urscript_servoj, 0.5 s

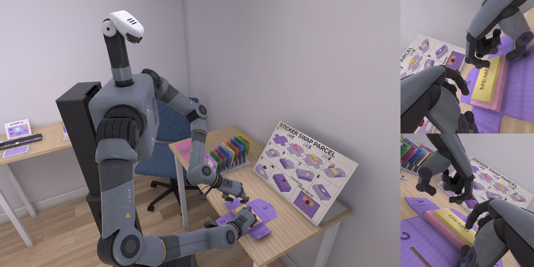R joints -1 50 -47 93 -5 12 40, 473 -151 20, 32 38 -87, 63 59 50, 17, tips 17 23 107, 26 69 109, 6 44 75, -13 40 67. L joints 47 23 -101 96 -10 -81 94, 451 -48 42, 29 20 -93, -93 29 -23, 17, tips 17 -23 107, 26 -70 109, 6 -44 75, -13 -40 67. Torso joints 767. Base. Camera 299 -827 852, 0 86 -50, 100 -3 -5
servoj([-0.0230, 0.8645, -0.8276, 1.6248, -0.0836, 0.2140, 0.7023]) # right
rq_move(210) # right
set_thumb([0.017, 0.023, 0.107]) # right
set_index([0.026, 0.069, 0.109]) # right
set_middle([0.006, 0.044, 0.075]) # right
set_ring([-0.013, 0.040, 0.067]) # right
servoj([0.8169, 0.4097, -1.7655, 1.6819, -0.1785, -1.4098, 1.6434]) # left
rq_move(210) # left
set_thumb([0.017, -0.023, 0.107]) # left
set_index([0.026, -0.070, 0.109]) # left
set_middle([0.006, -0.044, 0.075]) # left
set_ring([-0.013, -0.040, 0.067]) # left
set_torso([0.767])
set_base([0.000, 0.000, 0.0000])

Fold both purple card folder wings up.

servoj([-0.0236, 0.8535, -0.8267, 1.6079, -0.0825, 0.2296, 0.6929]) # right
rq_move(206) # right
set_thumb([0.017, 0.022, 0.108]) # right
set_index([0.027, 0.070, 0.109]) # right
servoj([0.7866, 0.4953, -1.8288, 1.7122, -0.2530, -1.3671, 1.7053]) # left
rq_move(209) # left
set_thumb([0.018, -0.023, 0.107]) # left
set_torso([0.766])
set_base([0.000, 0.000, -0.0002])
